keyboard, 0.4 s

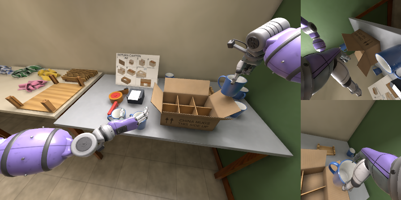R 431 250 449, 0 100 0, 76 -1 65, 54, tips 14 0 125, 16 94 127, 6 45 63, -11 43 56. L -76 355 322, 14 10 99, -99 2 14, 96, tips 15 11 123, 22 -105 124, 4 -105 125, -12 -106 122. Base. Head 7 41. Camera 1341, 0 66 75, 100 0 0

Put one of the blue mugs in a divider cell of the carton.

R> a59 f47 w44 e3 x15
